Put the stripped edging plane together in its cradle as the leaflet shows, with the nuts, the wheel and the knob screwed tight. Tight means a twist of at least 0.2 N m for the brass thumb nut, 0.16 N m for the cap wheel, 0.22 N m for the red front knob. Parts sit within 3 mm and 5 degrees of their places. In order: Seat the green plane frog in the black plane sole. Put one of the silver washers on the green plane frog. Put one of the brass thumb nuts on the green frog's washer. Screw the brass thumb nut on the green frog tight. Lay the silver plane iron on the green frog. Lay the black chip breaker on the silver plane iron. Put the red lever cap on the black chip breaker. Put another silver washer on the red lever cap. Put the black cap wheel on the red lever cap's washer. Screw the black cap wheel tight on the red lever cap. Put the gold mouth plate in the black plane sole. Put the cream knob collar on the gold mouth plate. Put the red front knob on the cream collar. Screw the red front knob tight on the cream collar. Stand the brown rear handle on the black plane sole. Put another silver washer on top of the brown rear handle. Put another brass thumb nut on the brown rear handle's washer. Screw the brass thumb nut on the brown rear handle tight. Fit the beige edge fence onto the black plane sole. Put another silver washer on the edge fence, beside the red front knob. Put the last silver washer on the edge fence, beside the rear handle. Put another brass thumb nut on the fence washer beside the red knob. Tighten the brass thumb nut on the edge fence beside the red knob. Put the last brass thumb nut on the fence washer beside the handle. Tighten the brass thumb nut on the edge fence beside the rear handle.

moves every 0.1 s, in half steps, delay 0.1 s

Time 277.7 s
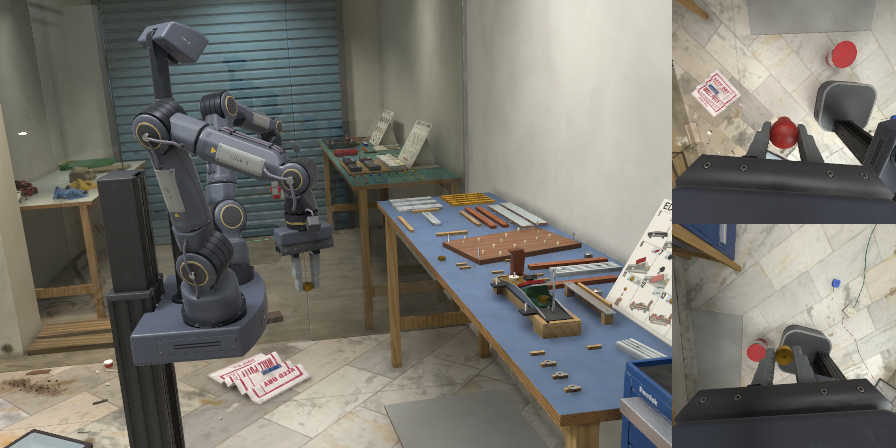C514 R480610559500600500409500459025e409524580 L437606804500600500506500400036e408525736

B499474517
B500481513
B500488508
B500494504
B501491501
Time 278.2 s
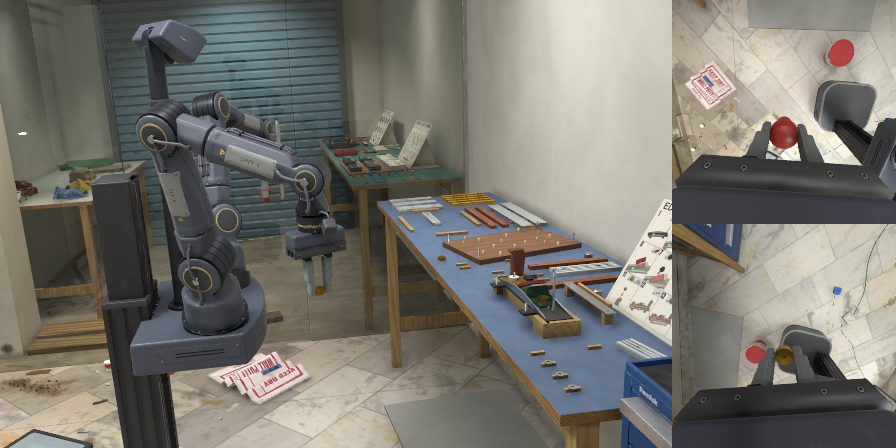C514 R484610555500600500410500456025e412524572 L432606798500600500509500400036e405525728

B503480500
B505466500
B507453500
B509443500
B509437499
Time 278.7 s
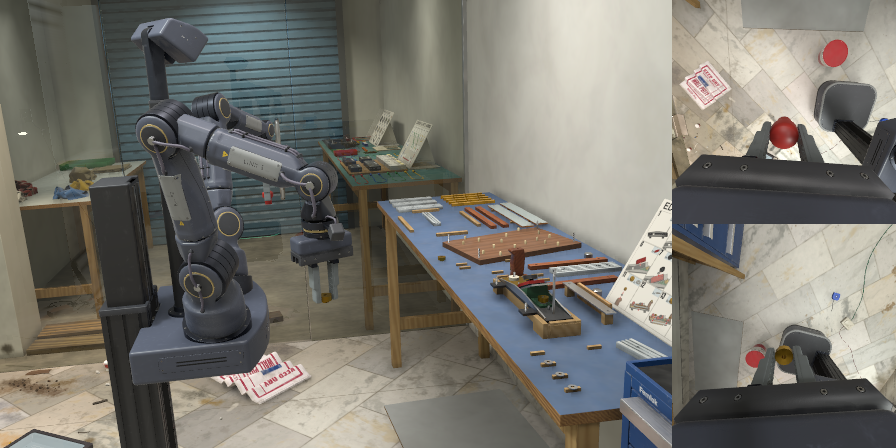C514 R490610534500600500410500456025e417524554 L438606777500600500509500400036e410525710

B509436500
B509441500
B508448500
B506458500
B504472500
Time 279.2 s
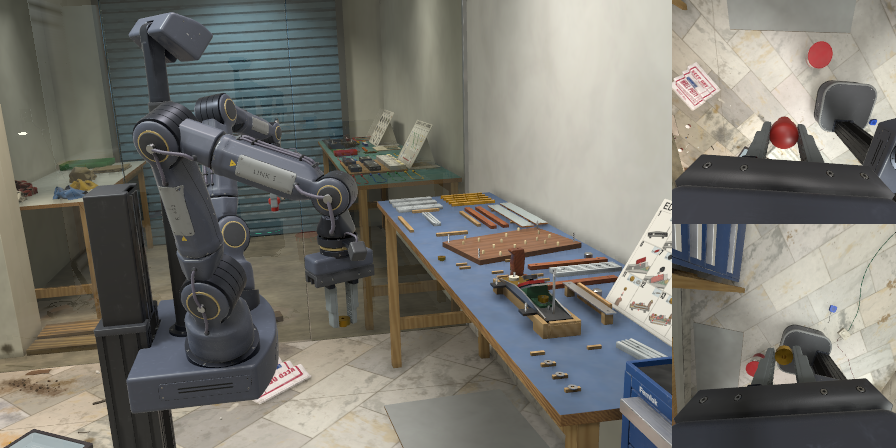C514 R497610507500600501410501456025e425524526 L445606750500600500509500400036e418525682

B503486500
B506493500
B515492500
B527485500
B538478500
